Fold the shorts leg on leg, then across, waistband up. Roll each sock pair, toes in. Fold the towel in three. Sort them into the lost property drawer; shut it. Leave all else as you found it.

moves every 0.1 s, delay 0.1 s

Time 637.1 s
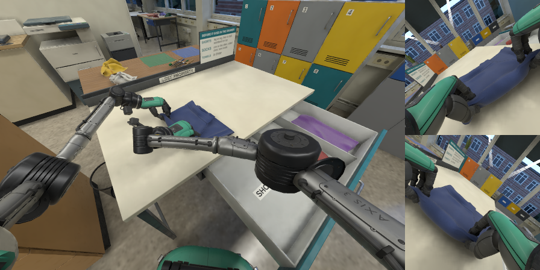C548 R481604341514594530562468572004t516533624i521552626m507551626r487548622l472588610e540557284 L454605374533594508418533453003t516467625i521449626m502450625r488453621l472451609e414571279 E506536

R504480502499501501500e505488505 L501477500499501502500
R505478503498500502500e508485506 L502477501498499502500t504459480
R507478504498499502500e511487506 L504478502498498502500
R507479504498499502500e511490505 L505478503498498502500
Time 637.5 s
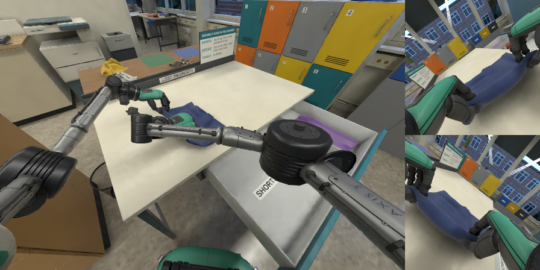C548 R483595342513595528563470572004t516533624i521552626m507551626r487548622l472588610e543552286 L455596375530595507418529452003t516467625i521449626m502450626r488454621l472451609e413567280 E506536

R508479504498499502500e512491504 L506479503499499502500m503511494
R509479505498498502500e513486505 L507479504499499503500
R509480505498498502500e512481505 L508480504499498503500
R509483505498499501500e511480504 L508483503
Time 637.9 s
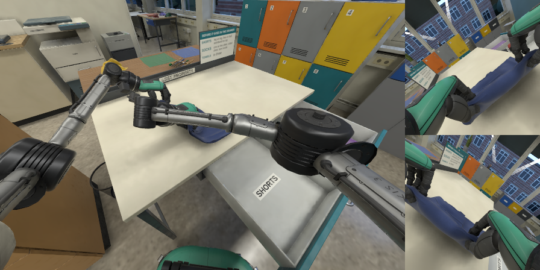C548 R486588344510596526562474574004t516533624i521552626m507551626r487548622l472588610e547549288 L457588376527596505417526450003t516467625i521449626m501450626r488454621l472451609e414564282 E506536

R507486504498499501500e508484503 L506486503499499501500
R505490503 L504490502
R503494502 L502494501
L501497500500500501500
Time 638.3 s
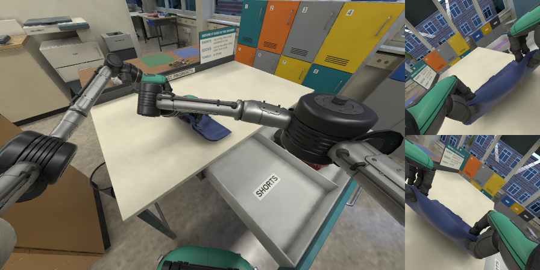C548 R488583345508597524561476575004t516533624i521552626m507551626r487548622l472588610e551542289 L460583377526597505418524448003t516467625i521449626m502450626r488454621l472451609e416561285 E506536

hold
R500499499
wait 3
R502497501 L501497501500499500500
R504494502499499501500 L504493503
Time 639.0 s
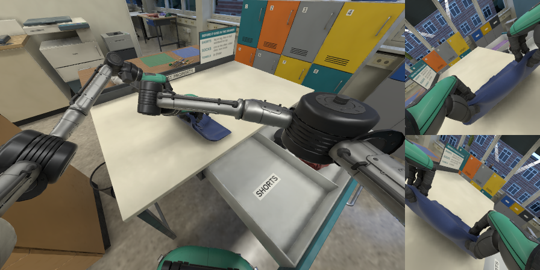C548 R488583345508597524561476575004t516533624i521552626m507551626r487548622l472588610e551542289 L460583377525597504418523448003t516467625i521449626m502450626r488454621l472451609e416561285 E506536

R506489504e508489501 L507489505500499501500
R508486506499498501500e508482502 L509486506499498502500
R511483507499498501500e511483501 L511482506
R512482507499498501500e513488500 L511481506499498501500
